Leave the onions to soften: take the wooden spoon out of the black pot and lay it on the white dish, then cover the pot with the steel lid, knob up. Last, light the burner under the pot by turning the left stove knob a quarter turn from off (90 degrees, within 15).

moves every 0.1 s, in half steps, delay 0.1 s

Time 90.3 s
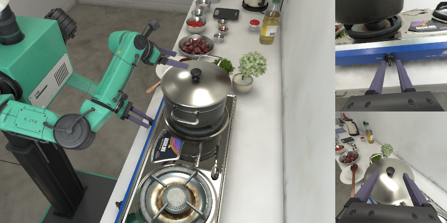C547 R506645447572558539547500412070e435636363 L473733451583552479475500403028e362670487

hold
hold
hold
hold
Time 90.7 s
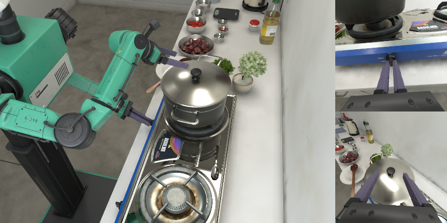C547 R507646448572558539547500412070e435636363 L473733452583552479476500403009e362670487

L495498491490500500500
R496498497 L495498491480500501500
L495498491469500501500
L496498489465500501500
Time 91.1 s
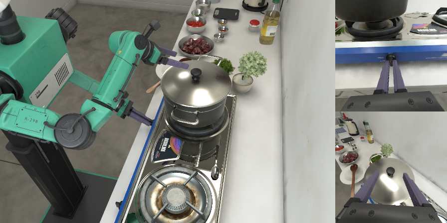C547 R507646448572558539547500412070e435636363 L473733452583549472476487404009e367669498

L495498491463500502500
L496498489463500504500
L495498491465498505500
L495498491463498502500
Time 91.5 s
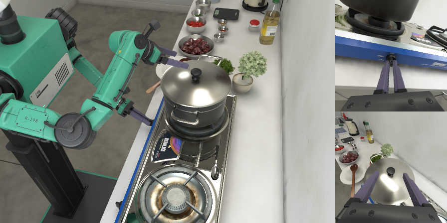C547 R507646448572558538547500412070e435636363 L473733452582543462477464410009e378667512

L495498491463498502500
L495498491465498505500
L495498491465496507500
L497498491465496505500
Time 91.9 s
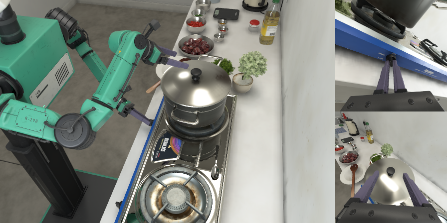C547 R507646448572558538547500412070e435636363 L473733452582533454480440422009e391663520

L497498491465496505500
L497498493465496505500
L497498493463494506500
L497498493465494507500
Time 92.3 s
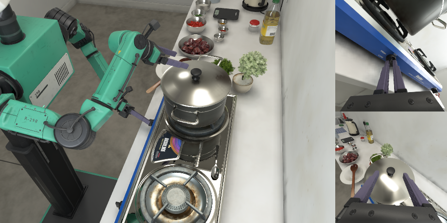C547 R507646448572558539547500412070e435636363 L473733451583521448485419444009e398664521

L497498493465494507500
L497498493465494507500
L497498493465494507500
L497498493465494507500
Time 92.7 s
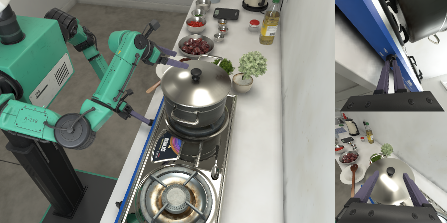C547 R506646448572558539547500412070e435636363 L473733451584511447491406467009e400667518

L497500493467494507500
L497500493466494509500
L497500493468494509500
L497500495472494508500
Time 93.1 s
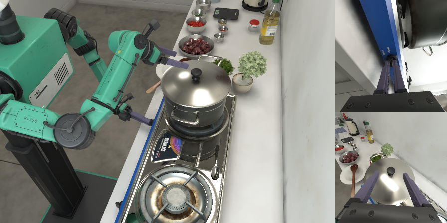C547 R506645448572558539547500412070e435636363 L473732451586503449497401489009e400669516

L497500495481496505500
hold
hold
L497500495500498500526
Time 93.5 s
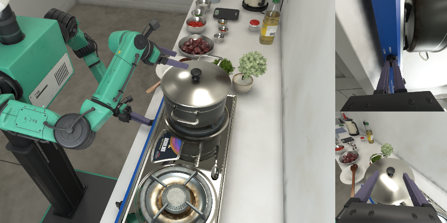C547 R506646448572558539547500412070e435636363 L473732451587500450500400500009e400671514

hold
hold
hold
hold
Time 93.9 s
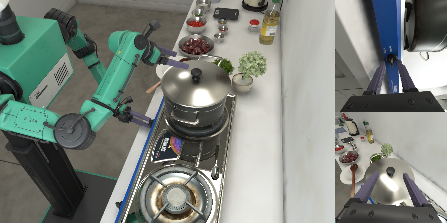C547 R507646447572558539547500412070e435636363 L473732451587500451500400500035e400672513

L485498508
L465498517
R496498497 L445490528e474480522
L432478536e469468532
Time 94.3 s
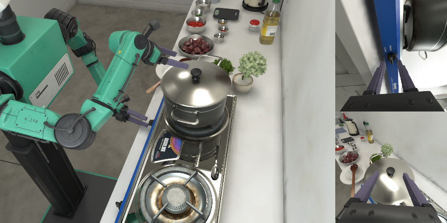C547 R507646448572558539547500412070e435636363 L468732454587500451500400500035e399670514

L436476532e475468528
L452478525e485474520
L472486514
L489494504
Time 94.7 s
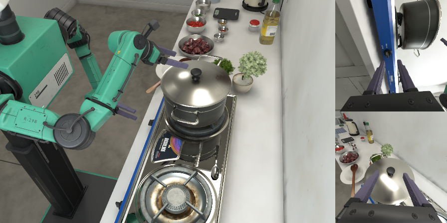C547 R506645448572558539547500412070e435636363 L455728460587500451500400500035e393663521

hold
hold
hold
hold
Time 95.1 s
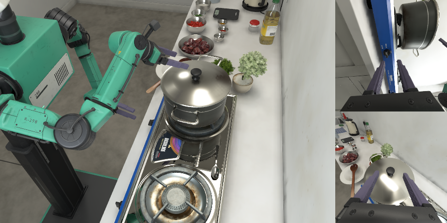C547 R507646447572558539547500412070e435636363 L455728461587500451500400500035e393663521

hold
hold
hold
hold
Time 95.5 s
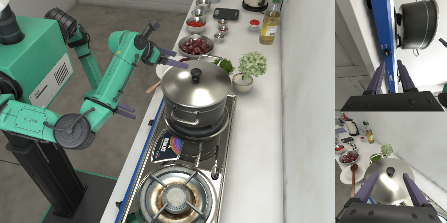C547 R506646448572558539547500412070e435636363 L455728461587500451500400500035e393663521

hold
hold
hold
hold
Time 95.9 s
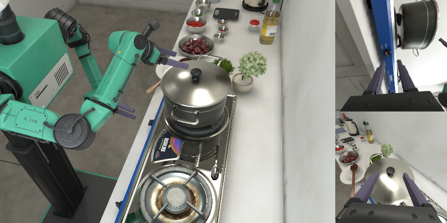C547 R506646448572558539547500412070e435636363 L455728461587500451500400500035e393663521

hold
hold
hold
hold
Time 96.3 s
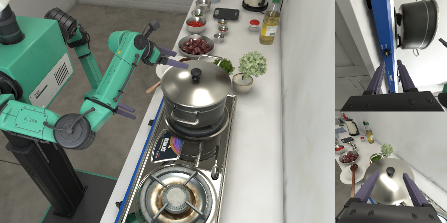C547 R506646448572558539547500412070e435636363 L455728461587500451500400500035e393663521

done
